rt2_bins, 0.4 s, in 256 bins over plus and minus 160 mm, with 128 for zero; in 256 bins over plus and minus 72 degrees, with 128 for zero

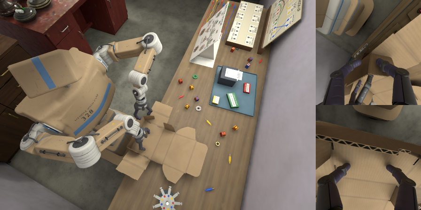R 423 -25 818, 22 5 -97, -18 98 1, 89, tips 0 -53 146, 0 53 147. L 345 98 853, 12 -28 -95, 72 68 -11, 35, tips 0 27 146, 0 -25 146. Base. Camera 605 -187 1785, -20 39 -90, 91 41 -3

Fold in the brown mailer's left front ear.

0 128 128 128 128 128 128 78 128 128 128 128 127 128 133 118 128 132 116 86 185 128 128 128 128 128 128 128 128 128
